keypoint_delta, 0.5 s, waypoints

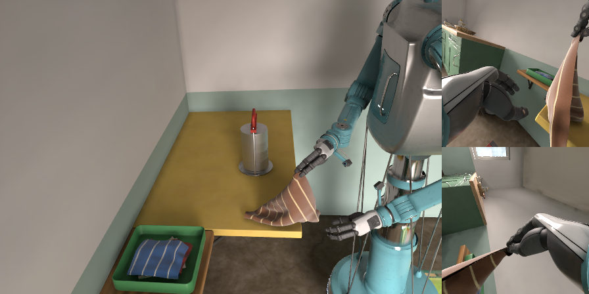R 193 620 927, -80 51 -33, -11 -66 -74, 0, tips 14 41 125, 23 48 125, 4 49 126. L 289 802 882, -80 44 41, 52 16 84, 43, tips 15 -18 124, 21 -76 125, 4 -76 125. Base. Camera 865, -4 48 87, 100 8 0

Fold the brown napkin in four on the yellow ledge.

R498500486499501500499501500t504518493i497490496m500494497 L497500486t500500500i500500500m500500500 B500486500
